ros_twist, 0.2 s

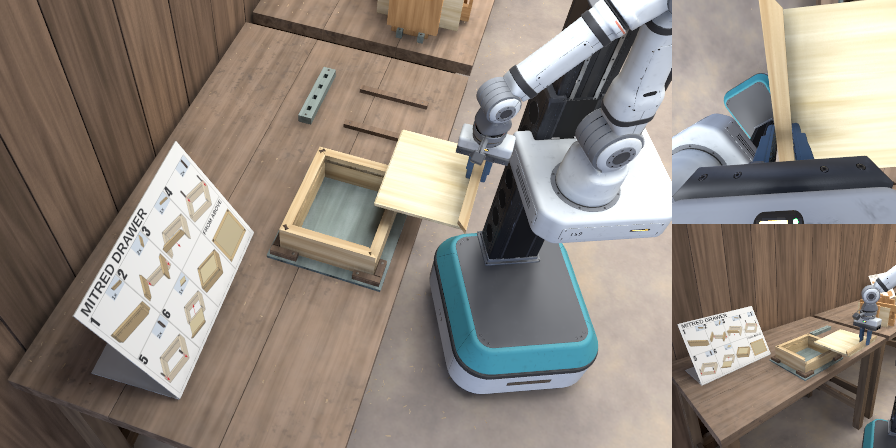R 100 -297 161, -1 1 -100, -41 -91 0, 22. Base. Camera 1033 -730 1303, -58 8 -81, 9 100 3

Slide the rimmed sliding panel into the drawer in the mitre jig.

twist: {linear: {x: 0.248, y: 0.023, z: 0.012}, angular: {x: 0.00, y: 0.00, z: 0.00}}
gripper: {position: 0.000}
cmd_vel: {linear: {x: 0.000, y: 0.000}, angular: {z: 0.00}}
